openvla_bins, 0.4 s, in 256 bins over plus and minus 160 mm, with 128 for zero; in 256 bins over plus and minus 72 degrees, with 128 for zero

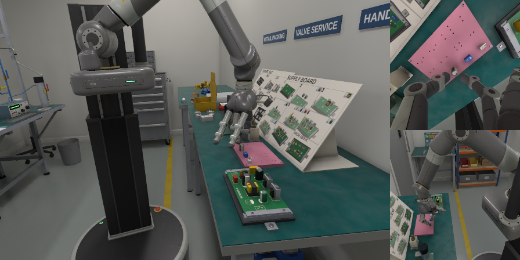R 174 26 830, 1 96 27, -65 22 -73, 21, tips 0 -23 176, 30 124 157, 0 21 178, -30 123 159. Base. Camera 1159, -4 -95 -31

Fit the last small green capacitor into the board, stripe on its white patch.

128 131 129 128 128 128 35 128 128 128 128 128 128 128 128 128 128 128 128 128 128 128
